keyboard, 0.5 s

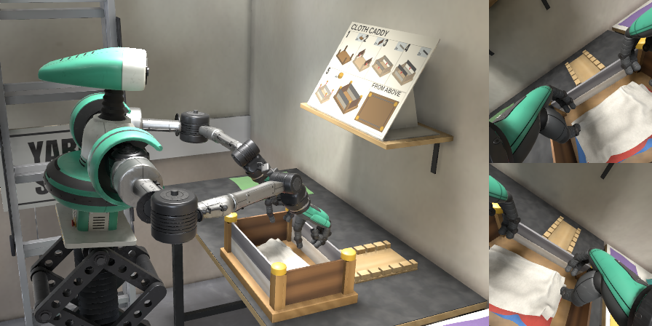R 180 711 1375, -9 99 9, 92 5 38, 31, tips 15 24 124, 24 69 125, 6 70 125, -10 40 66, -21 39 60. L 114 711 1528, 0 99 -12, -93 -4 -37, 31, tips 15 -24 124, 24 -69 125, 6 -70 125, -10 -40 66, -22 -39 59. Base. Camera 1660, 1 34 94, 100 -2 0

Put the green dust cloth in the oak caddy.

R> a5 r42 s1 i1 l1 L> a5 r42 s2 l1
